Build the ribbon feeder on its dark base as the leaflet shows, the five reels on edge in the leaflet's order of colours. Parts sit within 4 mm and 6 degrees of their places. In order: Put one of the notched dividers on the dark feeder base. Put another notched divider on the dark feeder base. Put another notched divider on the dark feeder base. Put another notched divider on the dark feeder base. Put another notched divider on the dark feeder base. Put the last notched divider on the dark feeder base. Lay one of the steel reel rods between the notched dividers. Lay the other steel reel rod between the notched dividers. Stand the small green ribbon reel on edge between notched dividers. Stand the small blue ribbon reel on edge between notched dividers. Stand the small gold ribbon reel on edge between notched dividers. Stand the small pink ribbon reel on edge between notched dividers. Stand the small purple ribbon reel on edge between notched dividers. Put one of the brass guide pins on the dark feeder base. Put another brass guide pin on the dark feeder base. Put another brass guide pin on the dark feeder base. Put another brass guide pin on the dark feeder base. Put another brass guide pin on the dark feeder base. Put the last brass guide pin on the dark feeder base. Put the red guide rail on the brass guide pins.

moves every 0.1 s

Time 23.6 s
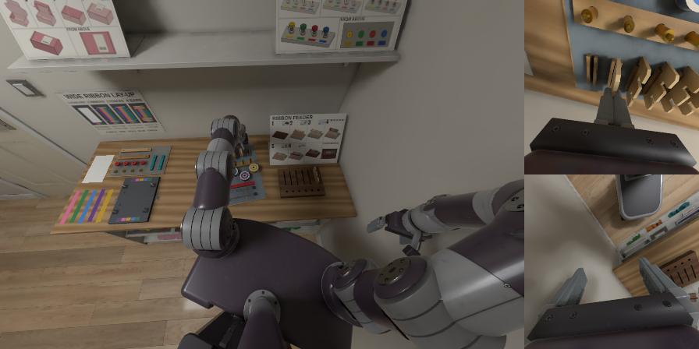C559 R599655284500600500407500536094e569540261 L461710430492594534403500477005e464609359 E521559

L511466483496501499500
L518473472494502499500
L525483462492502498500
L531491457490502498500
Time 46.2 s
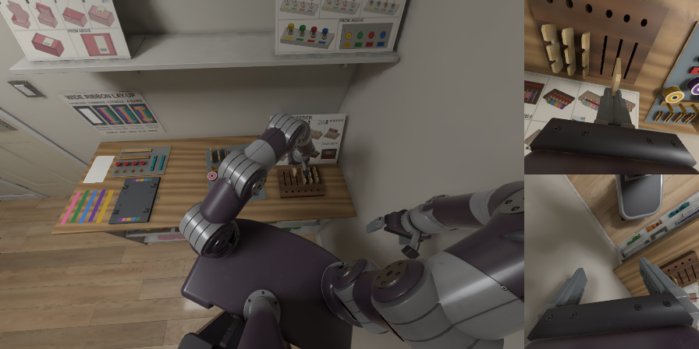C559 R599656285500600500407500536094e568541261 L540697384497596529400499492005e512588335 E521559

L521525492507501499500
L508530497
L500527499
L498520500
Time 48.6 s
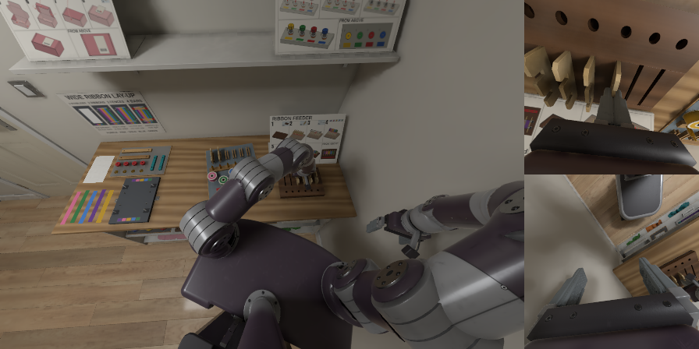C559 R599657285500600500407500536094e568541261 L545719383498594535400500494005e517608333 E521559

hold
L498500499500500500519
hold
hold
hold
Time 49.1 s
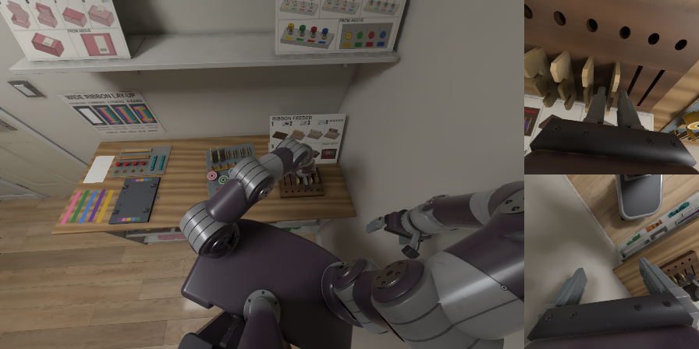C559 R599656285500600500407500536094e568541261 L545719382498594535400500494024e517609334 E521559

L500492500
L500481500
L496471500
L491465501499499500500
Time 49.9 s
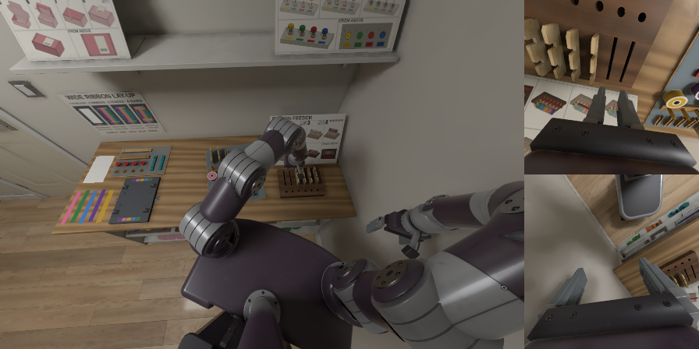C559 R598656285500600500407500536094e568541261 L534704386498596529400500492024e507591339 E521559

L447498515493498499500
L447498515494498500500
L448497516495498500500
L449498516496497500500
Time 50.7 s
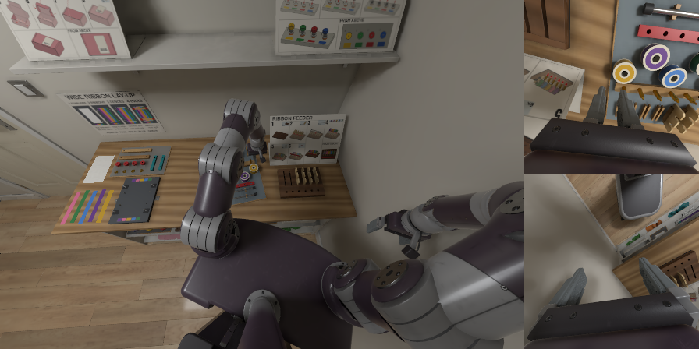C559 R599656285500600500407500536094e569541261 L485702402498599515401500486024e478589354 E521559

L449498517502498501500
L449498517503498501500
L448498518504498501500
L449498518504498502500
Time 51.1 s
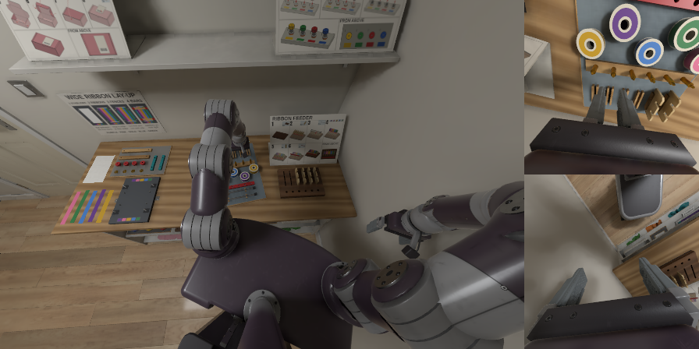C559 R599656285500600500407500536094e569541261 L463702410497598518402501483024e463591356 E521559

L449498518505498502500
L449498518507498502500
L449497519508498502500
L449497519508498503500
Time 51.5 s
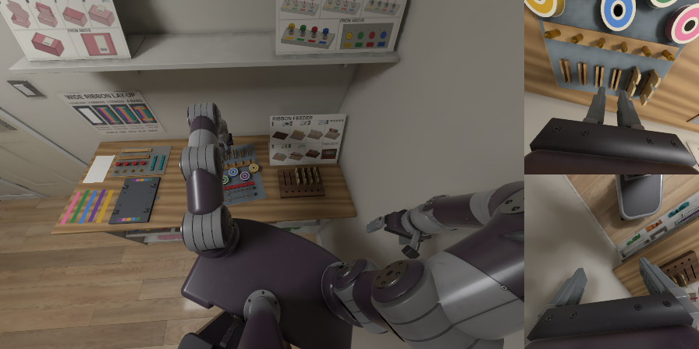C559 R599656285500600500407500536094e569541261 L440702418495596527402500480024e450594357 E521559

L457503516507498502500
L473512510505499502500
L487516505
L496516501
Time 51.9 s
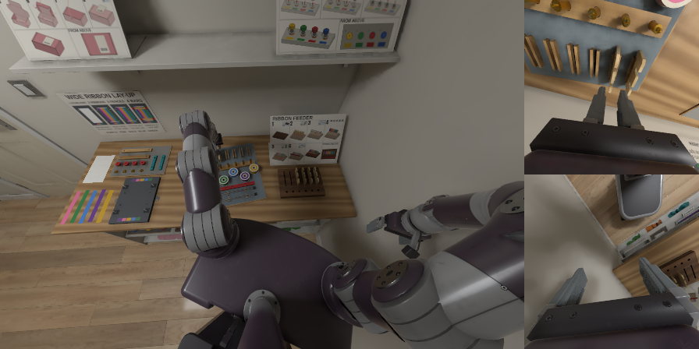C559 R599656285500600500407500536094e569541261 L427706423492594533402500478024e443602357 E521559

L500511500
L501504499501500500500
hold
hold
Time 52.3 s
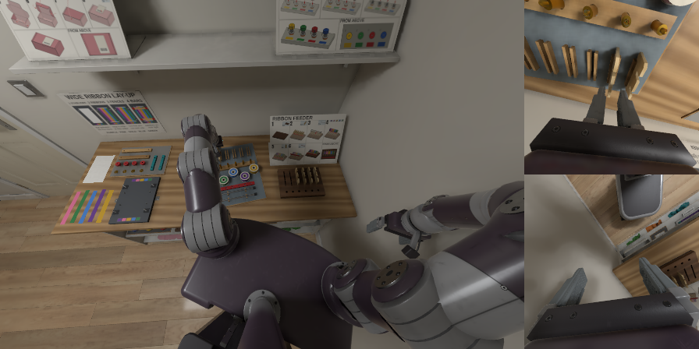C559 R599656285500600500407500536094e569541261 L426709423492594534402500478024e443605357 E521559

hold
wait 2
L502498499
L503498498
hold
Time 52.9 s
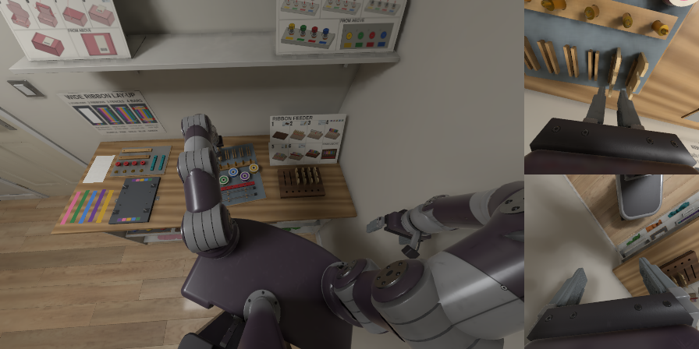C559 R599656285500600500407500536094e569541261 L427709423492594534402500478024e443605357 E521559

hold
L500507499
L499515499
L499518499
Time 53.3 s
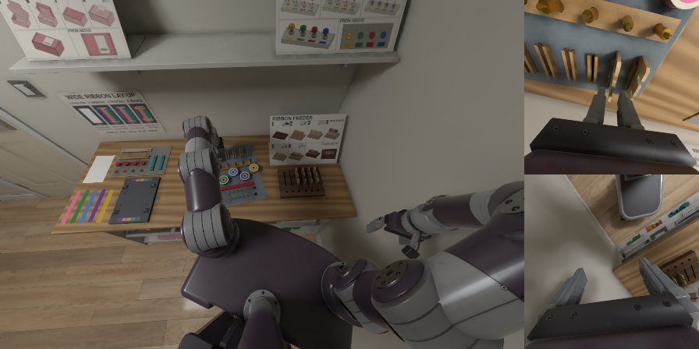C559 R599656285500600500407500536094e569541261 L427712423492594534402500478024e443608357 E521559

L500517499
L500514499
L500510499
L500505499
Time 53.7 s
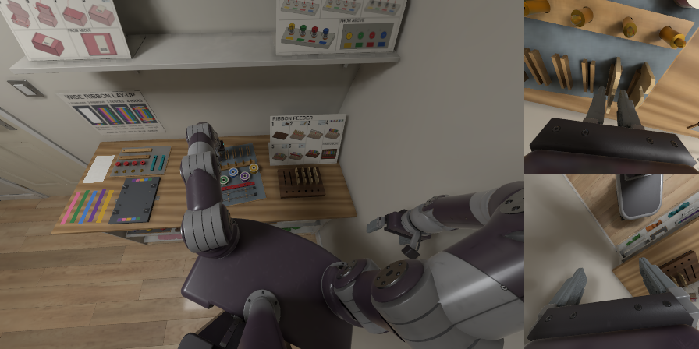C559 R599656285500600500407500536094e569541261 L427720423492594533402500478024e443615357 E521559

hold
hold
L501499498500499500476
hold
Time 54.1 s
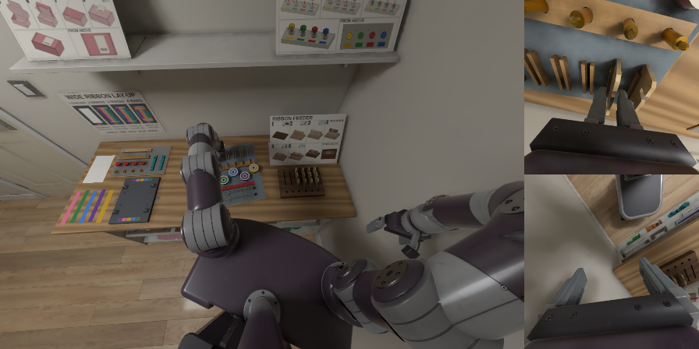C559 R599656285500600500407500536094e569541261 L427720423492594534403500477008e443616357 E521559

hold
hold
L500496499
L500487499
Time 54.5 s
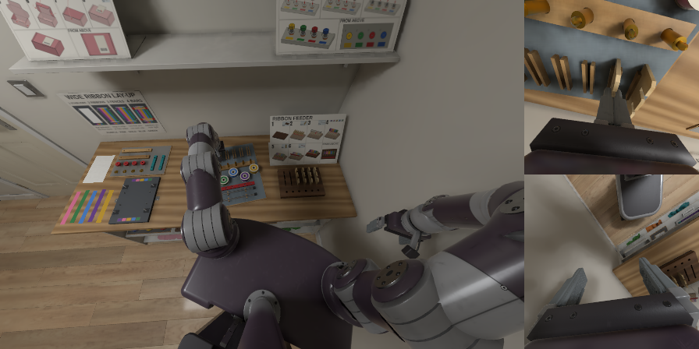C559 R599656285500600500407500536094e569541261 L427719423492594533403500477005e443615357 E521559

L501477499
L504468497499501500500
L510464495498501500500
L520467491497501499500
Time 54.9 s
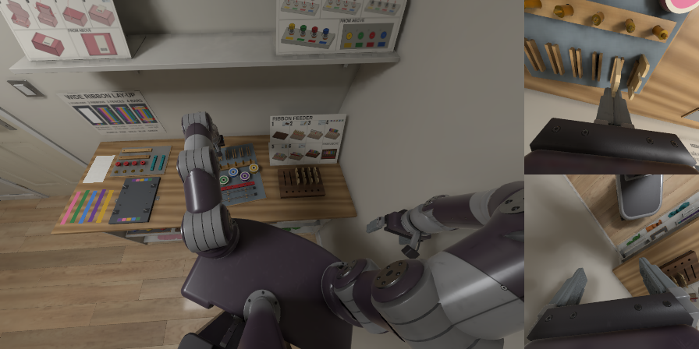C559 R599656285500600500407500536094e569541261 L430705422492594533402500478005e445602357 E521559

L531474486495501498500
L540483483493502498500
L546491480492502499500
L549495479492502499500
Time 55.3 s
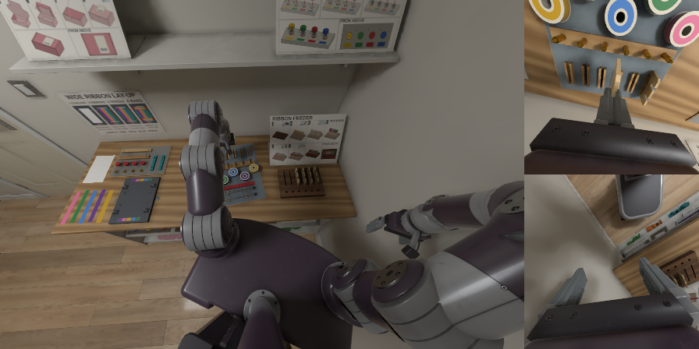C559 R599656285500600500407500536094e569541261 L448700414494597523402499481005e454591356 E521559

L550496479493502498500
L549497479495502498500
L549497479496502499500
L549497480497502499500
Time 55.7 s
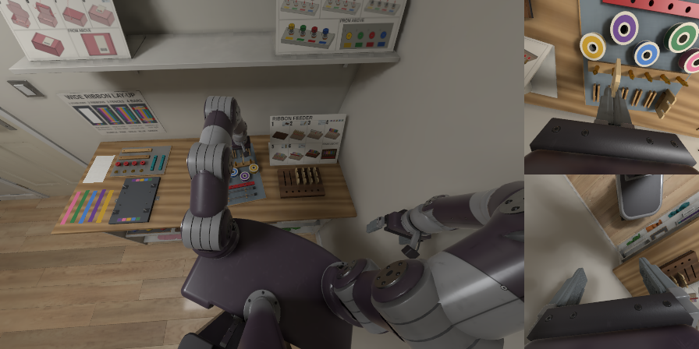C559 R599656285500600500407500536094e569541261 L467698407496598518401499483005e467587354 E521559

L549498480498502499500
L549497480499502499500
L548497480499502499500
L548497481500502500500
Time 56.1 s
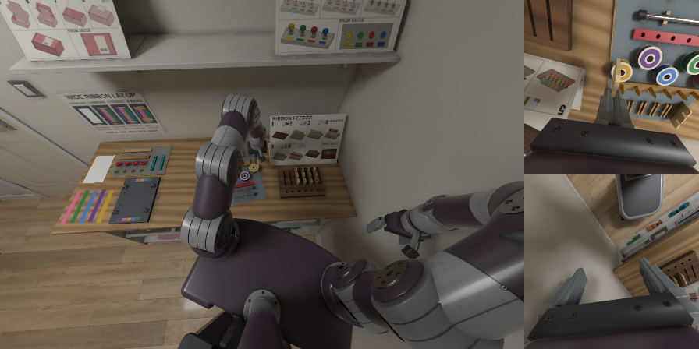C559 R599656285500600500407500536094e568541261 L491697398497599516401499486005e480584351 E521559

Re500501500 L549498481502502500500e533495490
L548498481504502499500
L548498482504503499500
L548497482505503500500
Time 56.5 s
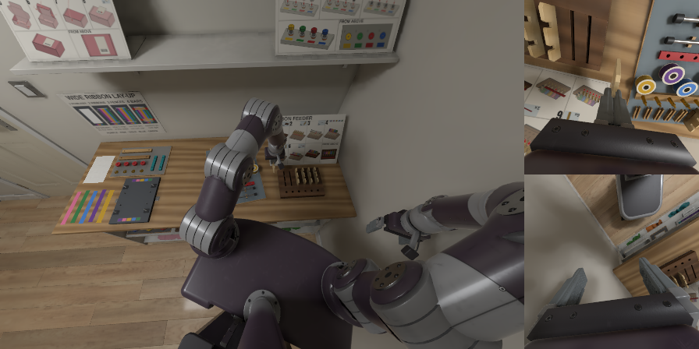C559 R599657285500600500407500536094e568542261 L512697390497598522400500490005e494583345 E521559

L547497482506502500500
L547498482507502500500
L545501483507502500500
L534513487506502500500
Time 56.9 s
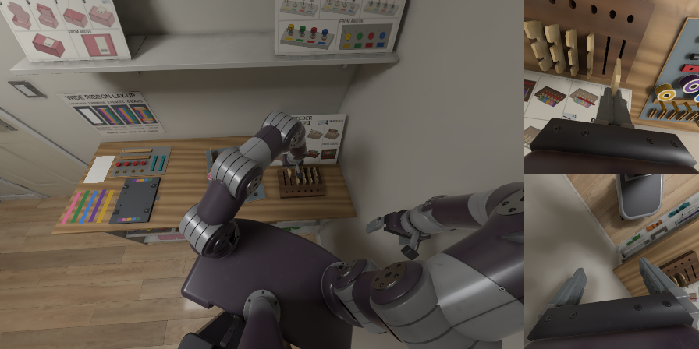C559 R599657285500600500407500536094e568542261 L531697384497595531400499492005e507585335 E521559

L521524492504501500500
L509529496
L501527499
L498522499
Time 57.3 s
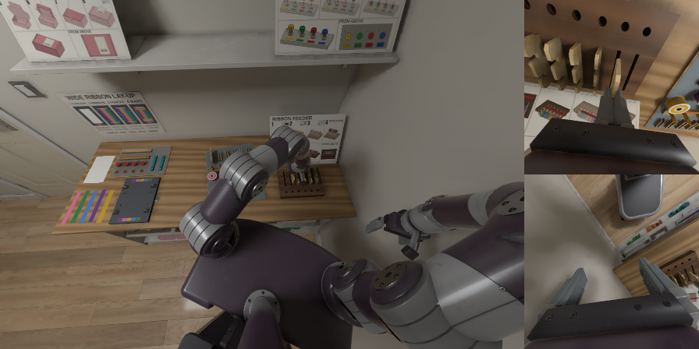C559 R599657285500600500407500536094e568542261 L537710382497594534400499493005e512597333 E521559

L498515499
L499507499
L499501500
hold
hold
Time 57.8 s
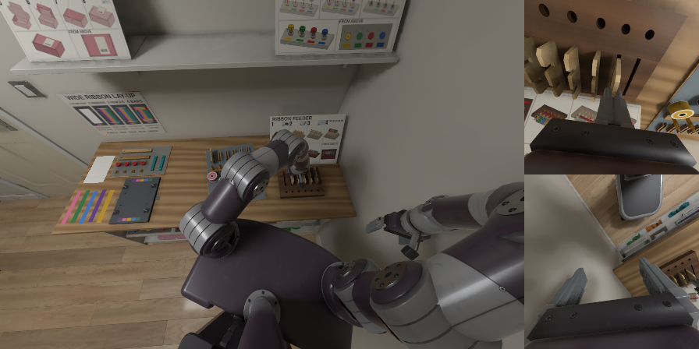C559 R599657285500600500407500536094e568542261 L537713382497594534400500493005e512601334 E521559

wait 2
L498499499
L497499499
hold
L498500500
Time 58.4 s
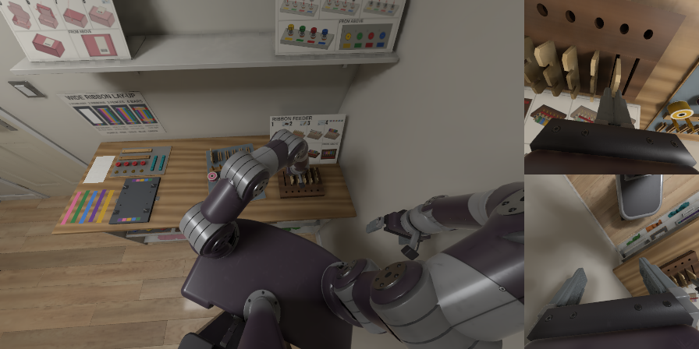C559 R599657285500600500407500536094e568542261 L536713382497594534400500493005e512600334 E521559

hold
hold
L499502499
L500506499501501499500
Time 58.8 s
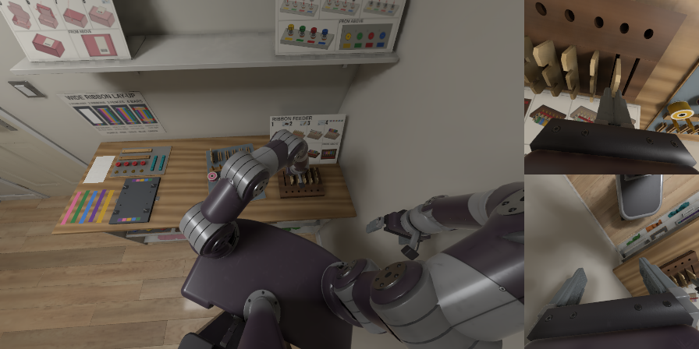C559 R599657285500600500407500536094e568542261 L536714382497594534400500493005e512601334 E521559

L500508499
L499507500
L499508500
L499509499
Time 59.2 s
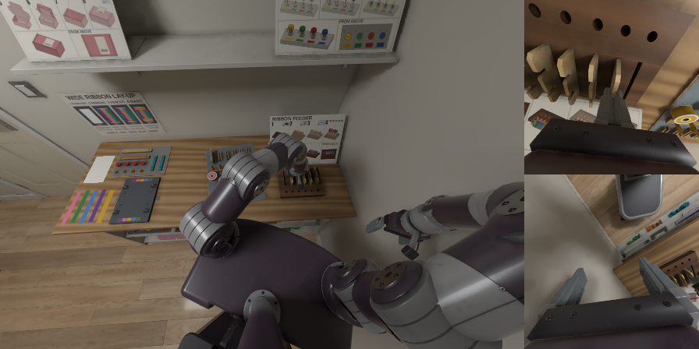C559 R599657285500600500407500536094e568542261 L537717382498593536400500494005e512605334 E521559

L498509499499500500500
hold
hold
hold
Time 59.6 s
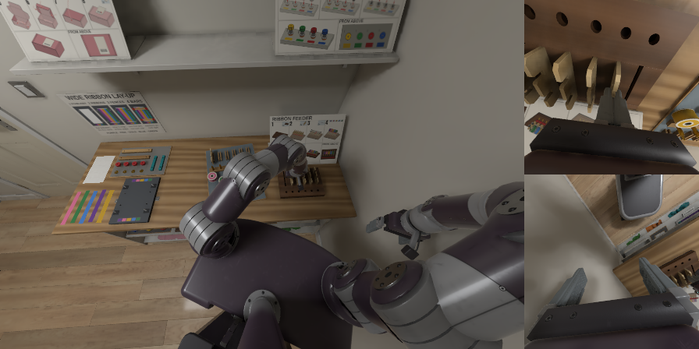C559 R599657285500600500407500536094e568542261 L536719382498594535400500494005e512606334 E521559

L498499499500500500519
hold
L499499500
hold
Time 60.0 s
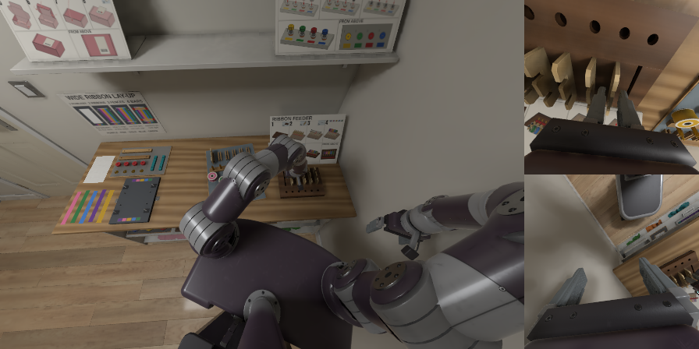C559 R599657285500600500407500536094e568542261 L536719382498594535400500494024e512606334 E521559

L499497500
L499487499
L498476499
L494468501
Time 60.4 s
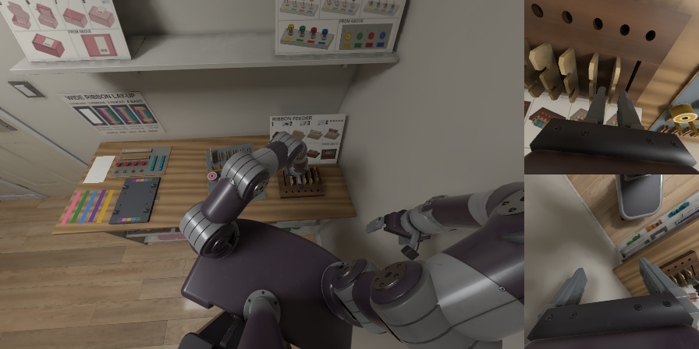C559 R599657285500600500407500536094e568542261 L536715382498594535400500494024e512601334 E521559

L486467503498499500500
L470477508495498500500
L455490513493498500500
L449496515493498500500
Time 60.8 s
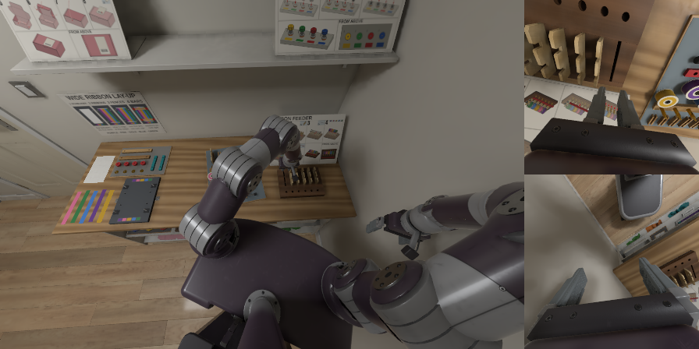C559 R599657285500600500407500536094e568542261 L527704385498595530400500493024e504590339 E521559

L447498515493498500500
L447498514494498500500
L448498514495498500500
L447498515496498500500
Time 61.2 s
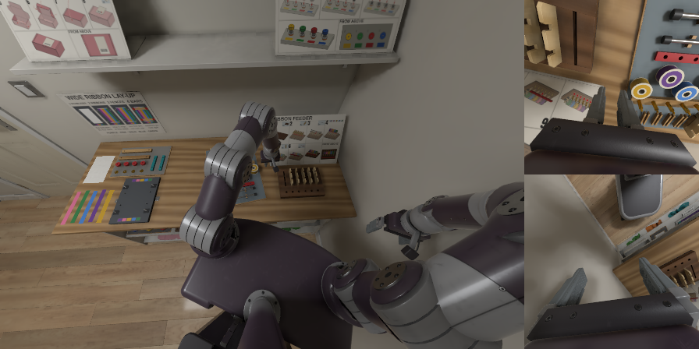C559 R599657285500600500407500536094e568542261 L501703392498598520401500489024e490587349 E521559

L447498516497498500500
L448498517498498500500
L448498516499498500500
L448498516500498501500
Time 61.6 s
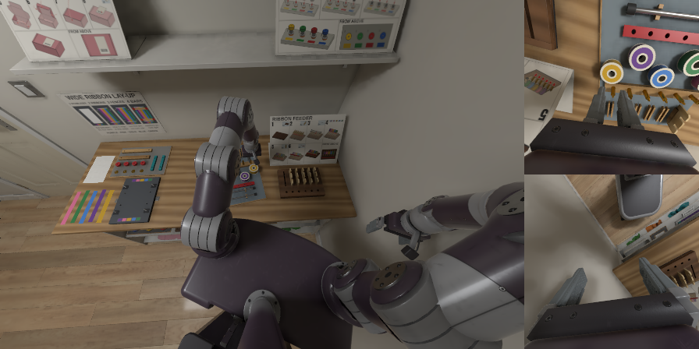C559 R599657285500600500407500536094e568542261 L478703399499599515401501486024e473587354 E521559

L448498516501498501500
L448498516502498501500
L447498517503498501500
L448498518504498502500
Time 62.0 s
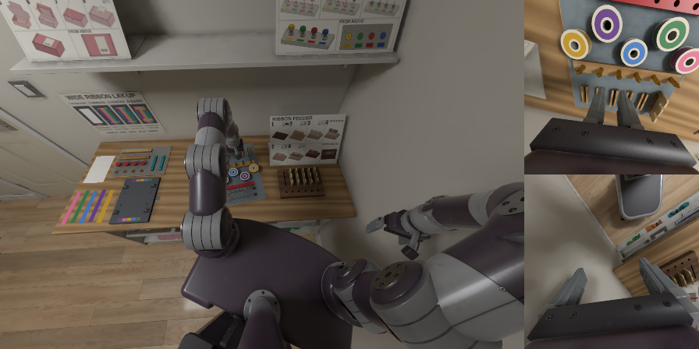C559 R599657285500600500407500536094e569542261 L455703407498598518401501483024e458589356 E521559

L448498518505498502500
L448498518506498502500
L448498518507498502500
L448498518508498503500
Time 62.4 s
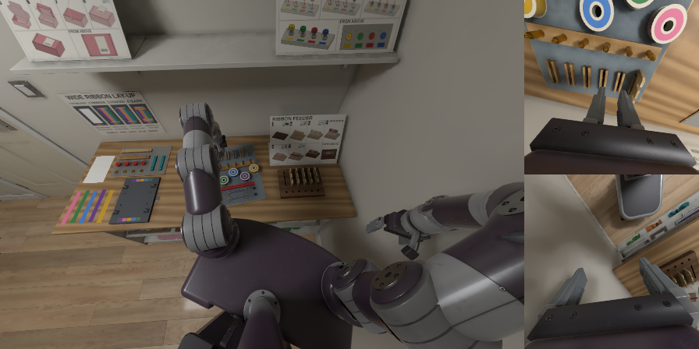C559 R599657285500600500407500536094e569542261 L432702415495597525402501480024e445594356 E521559

L451499517508498503500
L464506512506498502500
L478514507504499502500
L491516503503500501500
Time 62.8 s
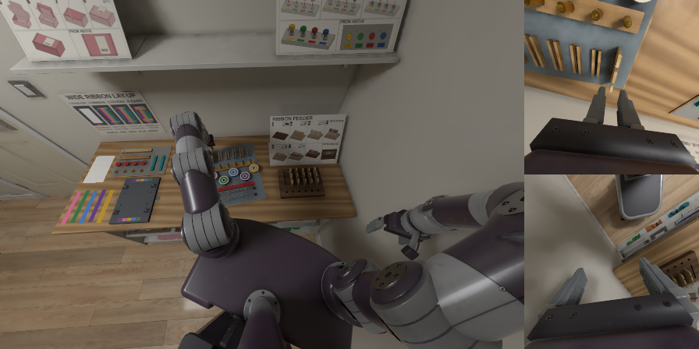C559 R599657285500600500407500536094e569542261 L416706421492594533403500477024e437602355 E521559

L499514501
L502508500
hold
L501498499
